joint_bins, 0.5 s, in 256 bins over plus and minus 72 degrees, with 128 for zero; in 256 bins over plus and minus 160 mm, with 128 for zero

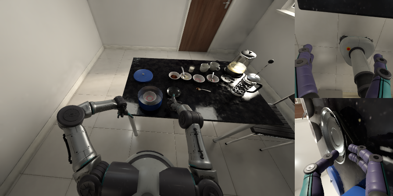R joints 102 -1 12 58 -128 -24 -51, 570 -168 34, 82 -18 -54, -53 11 -84, 13, tips 0 -13 95, 8 12 96, -8 12 97. L joints 121 38 44 103 111 62 -40, 348 181 65, 0 0 -100, 0 -100 0, 83, tips 0 50 96, 8 -49 97, -8 -49 97. Torso joints 222. Camera 54 6 693, 60 5 -80, 8 -100 0

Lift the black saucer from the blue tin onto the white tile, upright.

165 128 126 162 185 136 82 167 128 115 128 128 140 128 128 141 128 128 128 128 128 128 128 128 255 128 128 128 128 128 128 128 128 128 128
